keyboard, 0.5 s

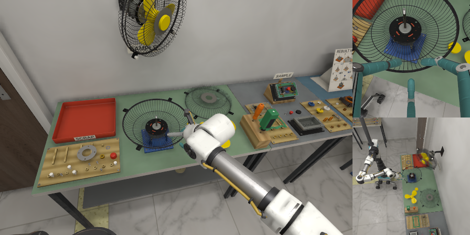R 44 618 477, -31 80 52, 95 28 14, 44, tips 0 -28 200, 25 14 199, -25 14 199. Base. Camera 1601, 4 72 69, 100 -6 0

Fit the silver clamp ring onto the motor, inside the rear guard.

> a33 r15 w1 q9 l7 z35 thumb 0 -20 0 index 17 10 0 middle -16 9 0
